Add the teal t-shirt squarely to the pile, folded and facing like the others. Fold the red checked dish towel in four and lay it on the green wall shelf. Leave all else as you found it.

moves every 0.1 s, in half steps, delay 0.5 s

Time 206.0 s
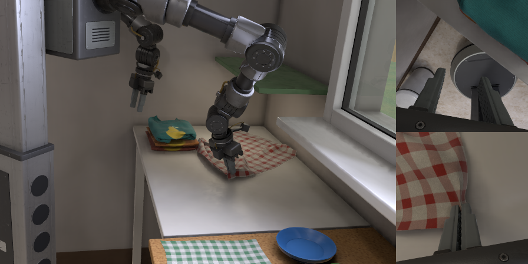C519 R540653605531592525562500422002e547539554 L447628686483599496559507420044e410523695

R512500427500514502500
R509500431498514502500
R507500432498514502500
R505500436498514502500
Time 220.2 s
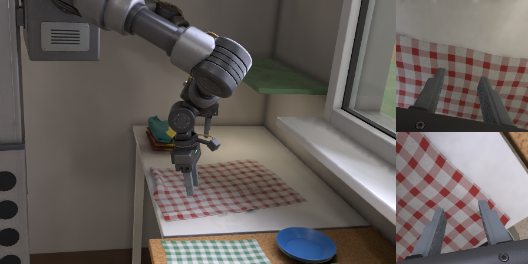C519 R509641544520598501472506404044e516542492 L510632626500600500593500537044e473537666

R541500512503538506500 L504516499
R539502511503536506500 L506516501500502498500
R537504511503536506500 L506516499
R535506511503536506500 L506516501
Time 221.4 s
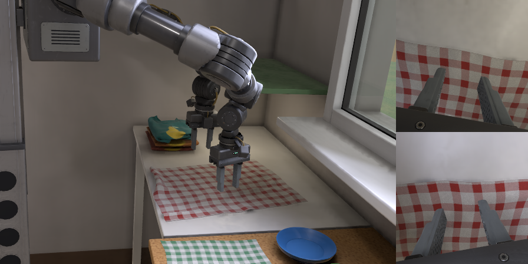C519 R533642552503600499413502450044e519542502 L513642626500600500594500535044e472543660

hold
L500500500
hold
hold
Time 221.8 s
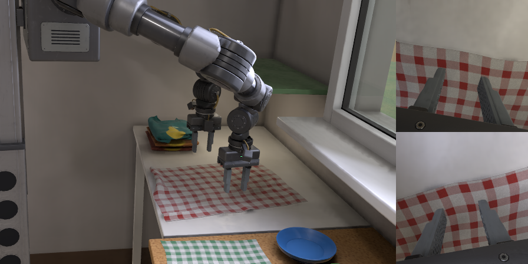C519 R538644553500600500406500465044e519544505 L513644626500600500594500535044e472544659

R510510499500496500500e503498508 L498512502500498500500
R518522498500494500500e502504516 L493526505500494500500
R524532501500494500500e501512524 L493536505500494500500
R522538501500494500500 L495538505500494500500
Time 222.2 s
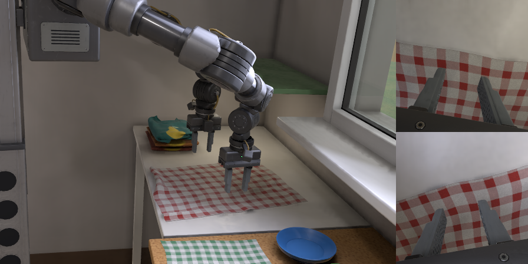C519 R538644553500600500406500466044e519544505 L513644626500600500594500535044e472544659

R518542502 L495542503
R512542498500496500500 L498542502
R508540501 L498540500500498500500
R504536501 L500534500
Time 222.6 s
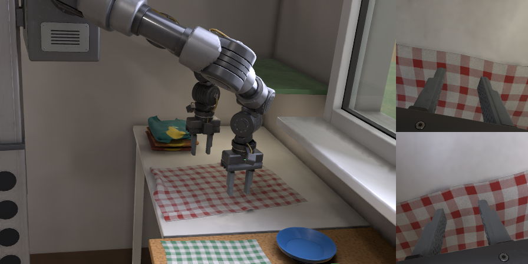C519 R540647553500600500407500463044e519544506 L513647627500600500593500537044e471546658

R502522502 L500522500
R500508500
hold
hold
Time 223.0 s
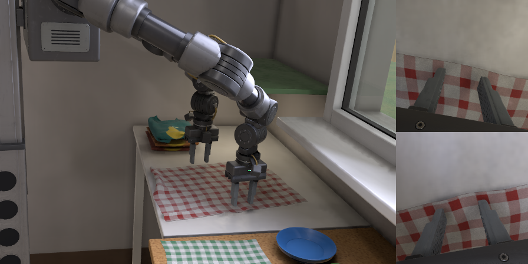C519 R544656553499600500408499460044e518549512 L512657628500600500592500539044e469553653

R500506500500500500492 L500506502500500500490
R500504500 L500504502500500500490
L500504502500500500490
L500504502500500502490
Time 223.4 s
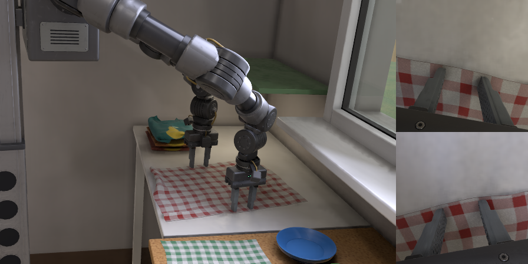C519 R544659554500600500408500460044e518551514 L512659627500600500592500540044e468554651

R500504500500502500493 L500504502500500500495
L500504500500500500500
hold
hold
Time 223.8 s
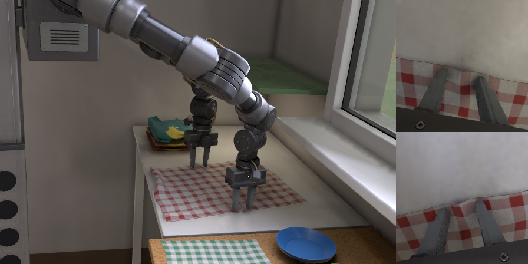C519 R544659554500600500408500460036e518551514 L512659628500600500592500540034e468554651

hold
R500504498500500500493 L500504500500500500493
hold
L500504500500500500493
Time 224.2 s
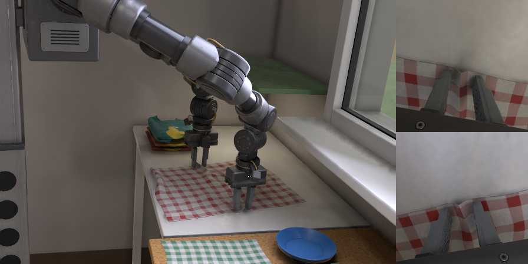C519 R544659554500600500408500461029e518551514 L512659628500600500592500539029e468554652

hold
R500504500500500500492 L500504502500500502492
hold
hold
hold
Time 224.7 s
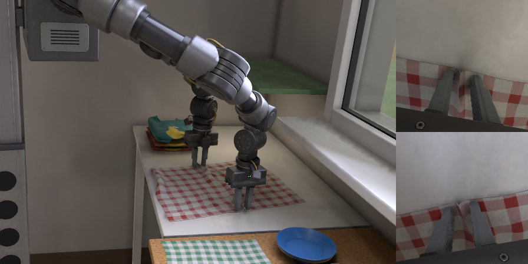C519 R544659554500600500408500461022e518551514 L512659628500600500592500539022e468554651

R500504500500500500495 L498504500500500500495
hold
R500504498500500502497
hold
